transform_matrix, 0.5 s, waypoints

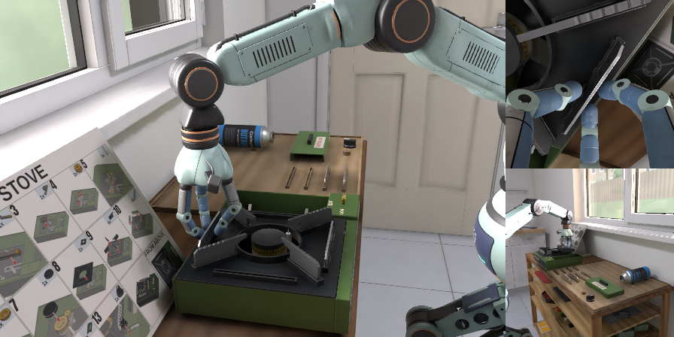R 545 335 98, -2 0 -100, 100 -2 -2, 19, tips 0 -18 147, 15 9 146, -15 8 147. Base. Camera 293 1041 497, 22 -90 -37, -97 -22 -3
matrix: 0.020 1.000 -0.016 0.545 1.000 -0.020 0.001 0.335 0.001 -0.016 -1.000 0.098; gripper: 0.019; thumb: 0.000 -0.018 0.147; index: 0.015 0.009 0.146; middle: -0.015 0.008 0.147
base: 0.000 0.000 0.000

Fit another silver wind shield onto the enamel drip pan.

matrix: 0.020 1.000 -0.015 0.544 1.000 -0.020 0.001 0.335 0.001 -0.015 -1.000 0.119; index: 0.016 0.009 0.146; middle: -0.015 0.009 0.146
